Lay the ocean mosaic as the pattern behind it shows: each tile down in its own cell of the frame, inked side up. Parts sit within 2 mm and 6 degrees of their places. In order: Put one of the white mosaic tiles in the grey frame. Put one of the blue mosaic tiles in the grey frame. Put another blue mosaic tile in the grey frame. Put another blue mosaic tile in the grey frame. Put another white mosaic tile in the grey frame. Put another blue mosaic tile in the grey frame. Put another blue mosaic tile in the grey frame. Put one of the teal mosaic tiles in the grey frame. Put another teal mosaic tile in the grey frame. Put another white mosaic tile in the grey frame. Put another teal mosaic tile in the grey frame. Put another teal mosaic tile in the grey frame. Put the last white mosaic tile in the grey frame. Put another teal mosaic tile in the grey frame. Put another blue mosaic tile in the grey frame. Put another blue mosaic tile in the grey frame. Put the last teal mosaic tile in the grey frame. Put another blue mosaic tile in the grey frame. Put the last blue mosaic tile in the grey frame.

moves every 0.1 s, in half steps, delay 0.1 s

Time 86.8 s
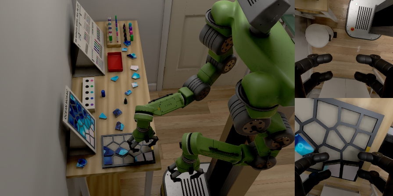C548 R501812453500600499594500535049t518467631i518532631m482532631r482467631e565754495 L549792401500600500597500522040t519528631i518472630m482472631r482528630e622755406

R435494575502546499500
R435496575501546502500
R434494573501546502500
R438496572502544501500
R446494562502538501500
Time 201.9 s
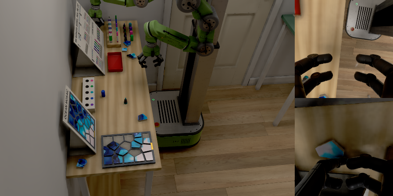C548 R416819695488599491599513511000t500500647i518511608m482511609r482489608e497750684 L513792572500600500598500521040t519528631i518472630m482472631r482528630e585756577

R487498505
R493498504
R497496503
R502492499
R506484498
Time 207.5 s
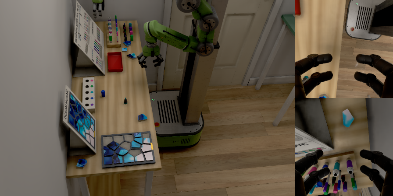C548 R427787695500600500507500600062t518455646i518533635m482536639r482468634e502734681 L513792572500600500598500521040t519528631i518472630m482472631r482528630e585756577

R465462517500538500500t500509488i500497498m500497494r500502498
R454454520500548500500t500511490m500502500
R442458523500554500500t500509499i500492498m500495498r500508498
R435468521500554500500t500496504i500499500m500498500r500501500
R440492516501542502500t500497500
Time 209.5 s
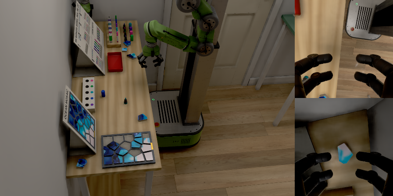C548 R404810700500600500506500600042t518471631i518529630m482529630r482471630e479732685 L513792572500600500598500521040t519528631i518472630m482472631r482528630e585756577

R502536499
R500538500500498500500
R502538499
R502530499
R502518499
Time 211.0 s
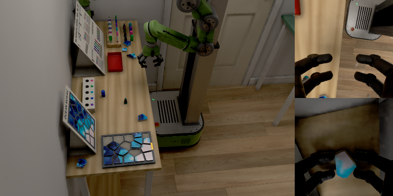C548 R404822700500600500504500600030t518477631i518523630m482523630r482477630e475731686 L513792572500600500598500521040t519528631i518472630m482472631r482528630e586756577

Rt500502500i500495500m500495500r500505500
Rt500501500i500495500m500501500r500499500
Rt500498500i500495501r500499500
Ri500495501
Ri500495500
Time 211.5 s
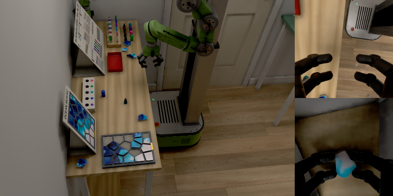C548 R404822700500600500504500600023t518477631i518516631m482523631r482478631e475731686 L513792572500600500598500521040t519528631i518472630m482472631r482528630e585756577

Rt500504499i500498498m500496499r500503499
Rt500506498i500496497m500494498r500506498
Rt500506498i500495496m500493497r500508497
Ri500494496m500493497
Rr500506498
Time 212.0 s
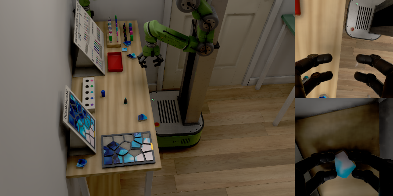C548 R404822700500600500504500600021t518478631i518515631m482522631r482479630e475731686 L513792572500600500598500521040t519528631i518472630m482472631r482528630e586756577

hold
R501498498499498502500
hold
R502498499500500500500
R502498499
hold
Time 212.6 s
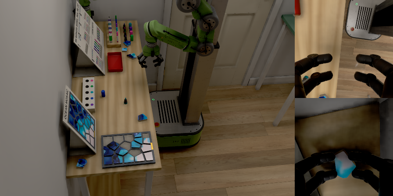C548 R404822700500600500504500600021t518478631i518515631m482522630r482479630e475731686 L513792572500600500598500521040t519528631i518472630m482472631r482528630e586756577

hold
R504496499
R504492499
R502484499
R502472499500502500500
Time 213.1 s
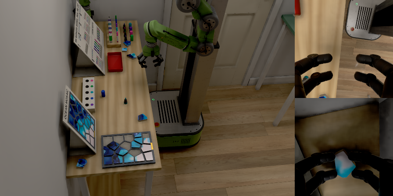C548 R404821700500600500504500600021t518478631i518515630m482522630r482479630e476732686 L513792572500600500598500521040t519528631i518472630m482472631r482528630e586756577

R504450501500518500500
R507428504500534500500
R508408506500548500500t500505497i500493496m500491496r500507496
R512396505500556500500t500506497i500492496m500490495r500508496
R514390505499558498500r500509495
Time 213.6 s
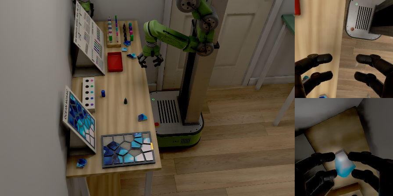C548 R406802701499600500535501594021t518478630i518515630m482521630r482479630e482733685 L513792572500600500598500521040t519528631i518472630m482472631r482528630e586756577

R518390506499554498500r500509496
R523394500499548498500
R533402491499544498500
R543414474499544496500
R552430455499548496500
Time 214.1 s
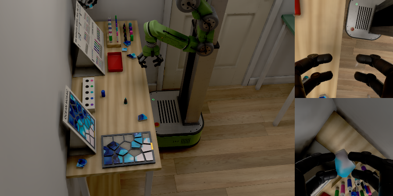C548 R413776699498600500571501570021t518478630i518515630m482521630r482479630e488728684 L513792572500600500598500521040t519528631i518472630m482472631r482528630e585756577

R560454435499552496500
R564476421499554498500
R564498411499554496500
R559512408499552496500
R554524407499550496500
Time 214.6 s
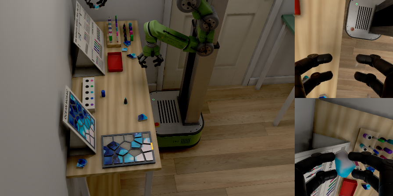C548 R428771679499600500596501529021t518478630i518515630m482521630r482479630e502733675 L513792572500600500598500521040t519528631i518472630m482472631r482528630e585756577

R550532406499548498500
R546540405499548498500
R542542406499546498500
R540546407498544499500
R536548408498542499500
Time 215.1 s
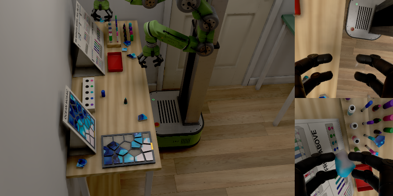C548 R439781654499600501599501487021t518478631i518515631m482521630r482479630e511745667 L513792572500600500598500521040t519528631i518472630m482472631r482528630e585756577

R532550409498542499500
R530552409498542499500
R528554410498542501500
R525552413500540500500
R522546424498534501500
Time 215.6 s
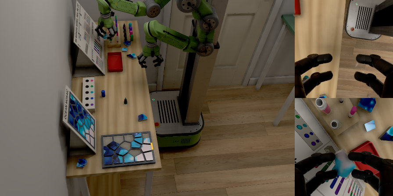C548 R447795630500600501587501451021t518478631i518515630m482521630r482479630e514756660 L513792572500600500598500521040t519528631i518472630m482472631r482528630e585756577

R517536438498528501500
R513526455498520501500
R509518471498514501500
R505508486
Rt500504498i500495498m500493497r500507497
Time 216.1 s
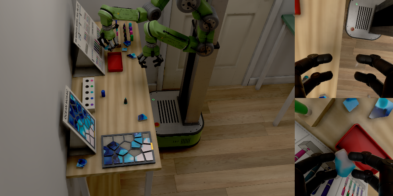C548 R449802619500600500577500437021t518478631i518515630m482521630r482479630e514758657 L513792572500600500598500521040t519528631i518472630m482472631r482528630e585756577

R502498501
hold
hold
hold
B500501500
B500505500
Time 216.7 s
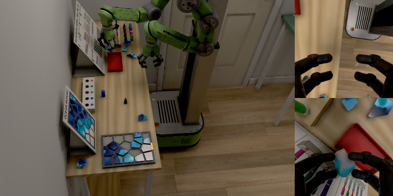C548 R450802619500600500578500437021t518478631i518515631m482522630r482479630e514758657 L513792572500600500598500521040t519528631i518472630m482472631r482528630e585756577

B500512500
B500518500
B499524500
B499530500
B499535500
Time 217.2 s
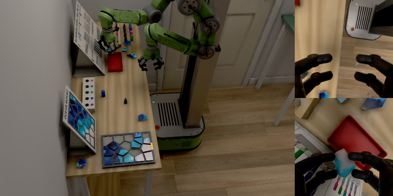C548 R451802609500600500578500437021t518478631i518515631m482522630r482479630e515758646 L514792562500600500598500521040t519528631i518472630m482472631r482528630e587756567

B499540500
B499545500
B499549500
B498553500
B498557500
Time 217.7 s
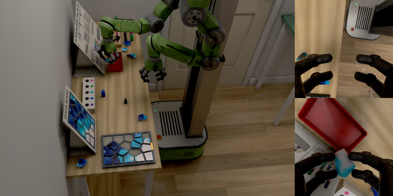C548 R454802585500600500578500437021t518478631i518515631m482522630r482479630e518758622 L517792538500600500598500521040t519528631i518472630m482472631r482528630e590756543

B499560500
B499563500
B498565500
B498566500
B498566500
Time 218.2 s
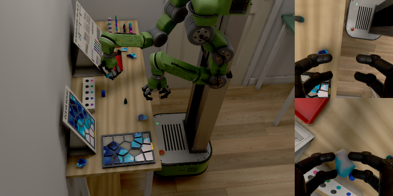C548 R458802552500600500578500437021t518478631i518515631m482522630r482479630e523758589 L522792505500600500598500521040t519528631i518472630m482472631r482528630e594756510

B498567500
B499567500
B499566500
B498564500
B498563500
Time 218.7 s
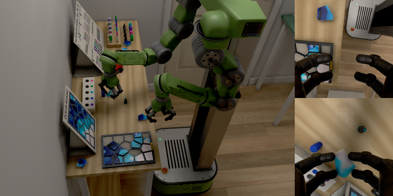C548 R462802517500600500578500437021t518478631i518515631m482522630r482479630e527758555 L526792470500600500598500521040t519528631i518472630m482472631r482528630e598756475

B499560500
B499557500
B498553500
B498549500
B499545500
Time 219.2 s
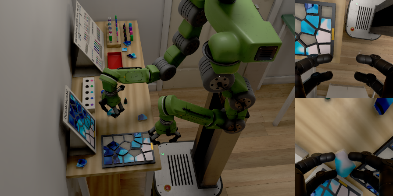C548 R466802487500600500578500437021t518478631i518515631m482522630r482479630e531758525 L530792440500600500598500521040t519528631i518472630m482472631r482528630e602756446

B499540500
B499535500
B499529500
B500524500
B500518500
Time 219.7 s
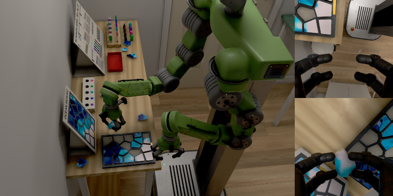C548 R468802470500600500578500437021t518478631i518515631m482522630r482479630e533758508 L532792423500600500598500521040t519528631i518472630m482472631r482528630e604756428

B500511500
B500505500
hold
hold
hold
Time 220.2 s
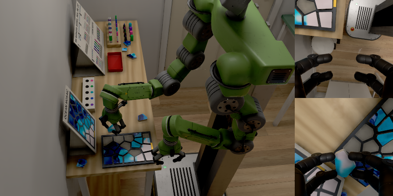C548 R468802467500600500578500437021t518478631i518515631m482522630r482479630e533758505 L532792420500600500598500521040t519528631i518472630m482472631r482528630e604756425

hold
hold
R512500491500510500500
R525502483500522500500
R539506473500534500500
